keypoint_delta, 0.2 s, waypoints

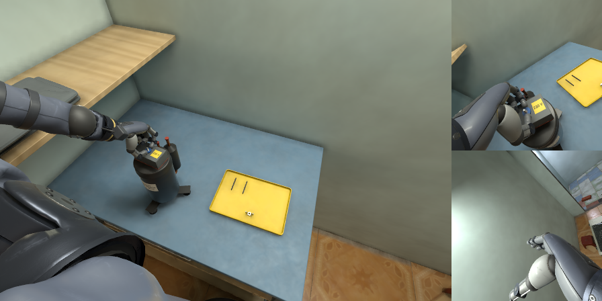R 488 -35 71, 20 6 98, 96 20 -21, 96, tips 15 -12 123, 21 106 124, 4 106 125, -13 107 122, -28 104 102. L -237 516 432, 18 98 -8, -44 0 -90, 6, tips 17 -32 107, 18 -61 108, 6 -45 64, -10 -43 57, -21 -41 52. Base. Head 31 50. Camera 1599, 0 76 65, 100 0 0

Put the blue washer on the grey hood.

R500500500 L500500500502501504498501496t500499500i500501500m500500500r500500500l500500500 B500500500 E499500
